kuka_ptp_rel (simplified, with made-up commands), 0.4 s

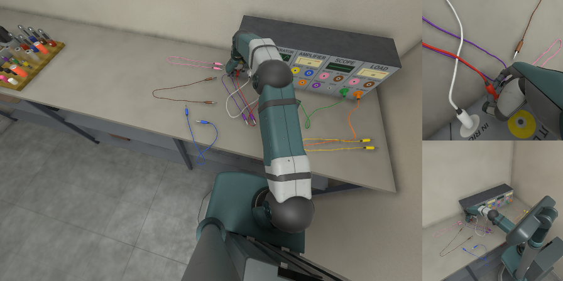R joints -21 63 51 49 -86, 731 228 893, 40 -49 -78, -9 82 -56, 6, tips 19 32 107, 19 62 108, 7 45 63. Torso joints 629. Base. Camera -2 189 1558, 40 11 -91, 26 -96 0

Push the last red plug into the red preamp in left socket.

PTP_REL {A1 -0.68, A2 -3.65, A3 7.21, A4 -3.61, A5 0.17}
GRIP(6.4)
SET_thumb({thumb_x -0.2, thumb_y -0.4, thumb_z -1.2})
SET_index({index_x -1.3, index_y 0.8, index_z 0.2})
SET_middle({middle_x 0.0, middle_y -0.8, middle_z 4.9})
